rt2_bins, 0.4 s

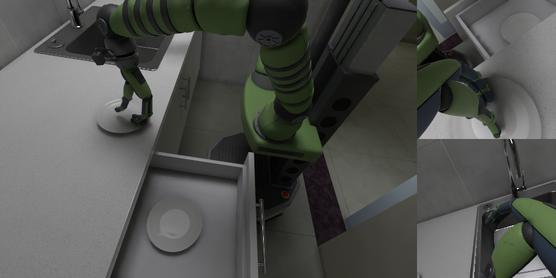R 570 -62 1114, 23 74 -63, 96 -29 1, 118, tips 15 -28 141, 23 110 144, 6 110 144. L 582 351 938, 41 9 -91, 90 -16 40, 37, tips 15 -13 146, 23 -68 143, 6 -64 142. Camera 325 818 1417, -1 -65 -76, -99 -11 10

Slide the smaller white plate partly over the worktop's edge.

0 128 128 128 128 128 128 0 128 128 128 128 128 128 128 128 128 81 128 128 128 128 128 164 128 128 128 128 128 128 127 125 128
